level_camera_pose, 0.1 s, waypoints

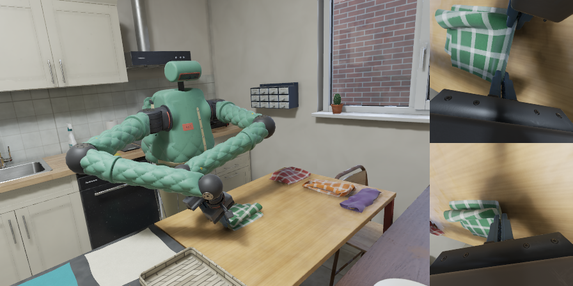R -2 544 957, 21 90 39, -71 41 -57, 4. L -68 543 1037, 42 90 12, -71 41 -57, 5. Base. Camera 707, -2 23 97, 100 8 0
R499636489521590539429541443004 L483636509542590512429541443005 B500500500

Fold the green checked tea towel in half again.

R498637488521589539429542443006 L481637508542590512429541442006
